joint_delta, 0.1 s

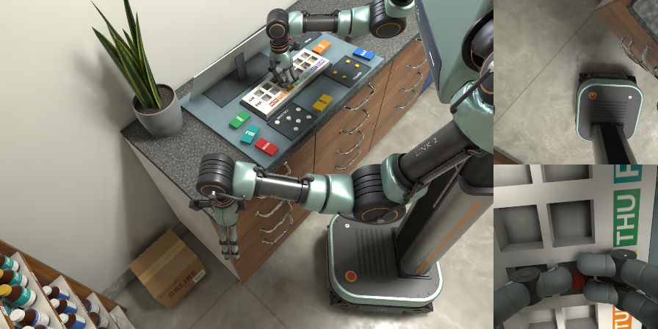R joints 2 21 91 23 -95 -138, 423 -351 37, -4 3 -100, -74 67 5, 5, tips 0 -11 129, 12 9 130, -12 12 131. L joints 20 1 87 1 -108 90, 522 242 124, 0 0 -100, 0 -100 0, 126, tips 0 75 145, 12 -74 147, -12 -74 147. Torso joints 932. Base. Camera 358 592 918, 16 -55 -82, -99 -9 -13

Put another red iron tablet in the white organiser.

R501500499499499490501t500499500i500501500m500501500 B500500500
